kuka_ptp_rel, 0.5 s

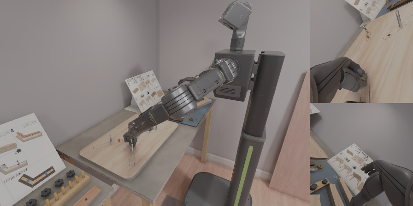R joints 84 93 -121 140 -24 -33 98, 419 -282 189, 50 15 -86, 82 25 52, 81, tips 13 -10 103, 18 89 104, 3 90 105, -11 90 102, -24 88 86. L joints 56 77 -96 95 87 -15 -12, 451 373 31, 0 0 -100, -90 43 0, 1, tips 12 -33 104, 20 -46 105, 5 -47 105, -8 -36 47, -19 -35 43. Torso joints 756. Base. Camera -43 958 605, 47 -79 -39, -86 -51 -1

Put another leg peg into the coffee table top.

L: GRIP(6.8)
L: SET_thumb({thumb_x -0.9, thumb_y 11.4, thumb_z 3.4})
L: SET_index({index_x 1.1, index_y -10.3, index_z 2.9})
L: SET_middle({middle_x -0.8, middle_y -7.4, middle_z 2.1})
